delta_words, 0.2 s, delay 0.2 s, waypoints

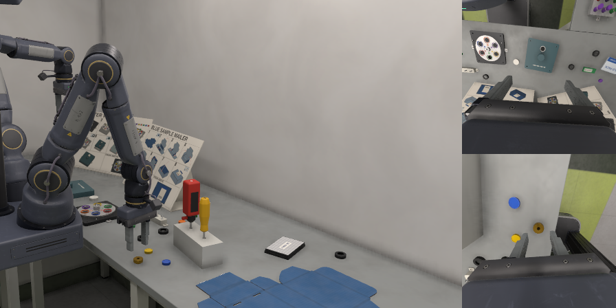R -251 589 1270, 0 100 1, -61 0 -79, 45. L -654 308 1868, 0 100 0, -67 0 74, 110. Base. Camera 651, 1 24 97, 100 -4 0

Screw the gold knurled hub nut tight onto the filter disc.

R right 1 down 2 tipaway 0 L right 0 tipaway 0 B500500501
